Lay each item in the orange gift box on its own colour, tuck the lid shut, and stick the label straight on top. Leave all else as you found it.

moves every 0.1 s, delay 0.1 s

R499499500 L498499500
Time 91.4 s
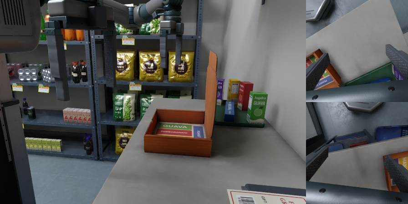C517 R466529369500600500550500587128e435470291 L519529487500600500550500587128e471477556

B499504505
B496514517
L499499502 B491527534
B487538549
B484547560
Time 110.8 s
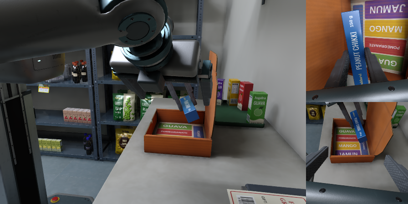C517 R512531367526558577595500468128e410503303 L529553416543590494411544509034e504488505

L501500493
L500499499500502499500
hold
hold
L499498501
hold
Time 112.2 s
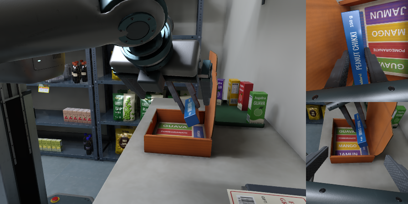C517 R512531367526558577595500468128e410503303 L530554414545589493412545514034e504489503

L505524499499500500500
L506527499
L506526499
L505521499499500499500
L504516500
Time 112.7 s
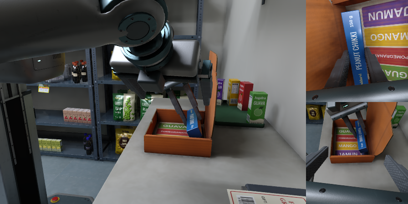C517 R512531367526558577595500468128e410503303 L532565413544589492412545513034e503496503

L503510500
L503505501
hold
hold
hold
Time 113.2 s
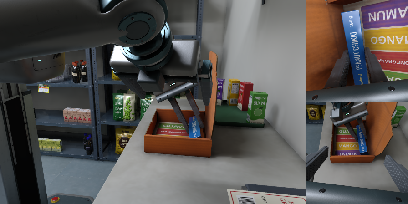C517 R512531367526558577595500468128e410503303 L534569412545589492412546513034e503498503

L499499501500500500506
hold
hold
hold
hold
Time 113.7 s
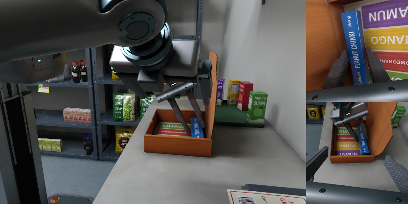C517 R512531367526558577595500468128e410503303 L534569412545589492412546513040e503498502

L499499501499500498500
L499498501499500496500
L499497501499500491500
L499496501499500487500
L498496501498500484500
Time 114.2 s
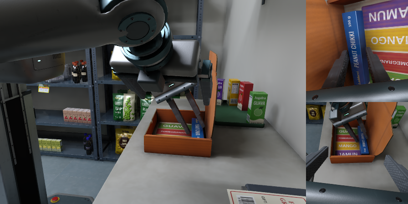C517 R512531367526558577595500468128e410503303 L534569412551586491415552513040e503498502

L499495502498499483500e499499495
L501496501498499486500
L503496501499500489500
L505497500499500494500
L505498501
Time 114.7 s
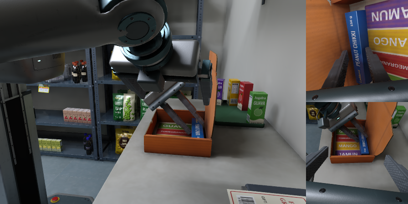C517 R512531367526558577595500468128e410504303 L534568412568573490428569511040e503498501

L503496501
L499493502
L493484503500499500500
L488477507499497500500
L485469518496491501500
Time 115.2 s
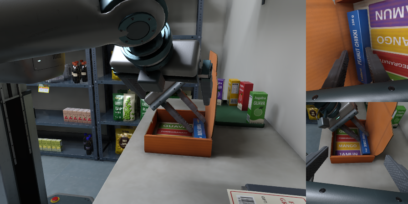C517 R512531367526558577595500468128e410504303 L534564413569572490429569510040e503495501

L484466531492483503500
L488465548487473504500
Re503500501 L490466561484464504500e505480530
L493468570482458504500e504461533
L495467574481455502500e501442534
